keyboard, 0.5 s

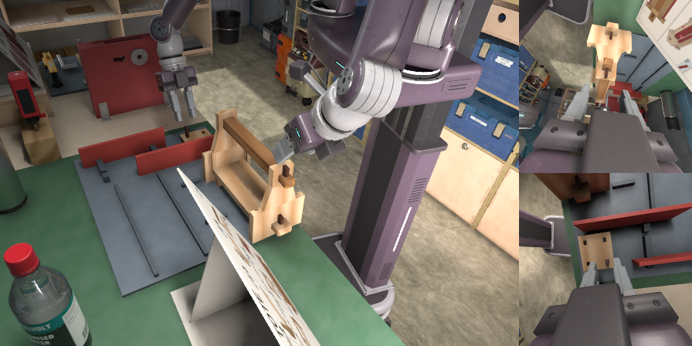R -179 564 931, 20 92 -33, -85 -1 -53, 30. L 79 405 564, -30 81 50, -87 -1 -50, 56. Camera 656, 3 63 77, 100 -4 0

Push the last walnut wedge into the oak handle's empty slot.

R> a4 w4 i1
